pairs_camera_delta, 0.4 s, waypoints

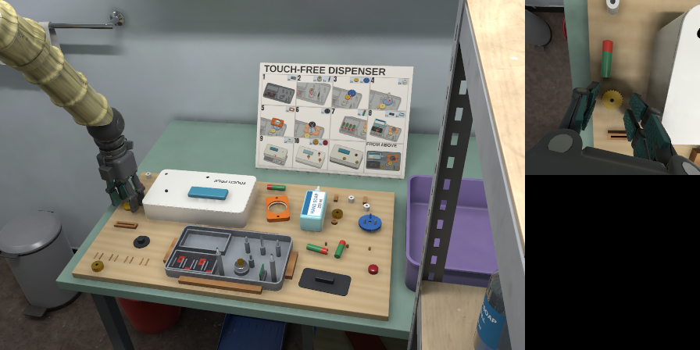R -356 64 1346, 8 80 59, 87 23 -43, 51. Base. Camera 866, -8 -80 -59

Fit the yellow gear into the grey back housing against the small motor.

position x=+0 y=+6 z=+5 rotation rx=+0.3 ry=-0.5 rz=-0.6 | base forward=+1 left=+0 turn_left=+0.0
